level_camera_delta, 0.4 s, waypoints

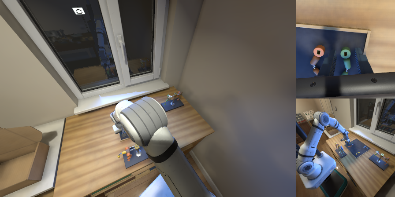R -178 719 318, -1 100 0, -87 -1 -50, 36. Base. Head 52 47. Camera 1547, 0 73 68, 100 0 0

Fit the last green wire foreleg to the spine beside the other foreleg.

R500507500501501499500 B500500500 E500500
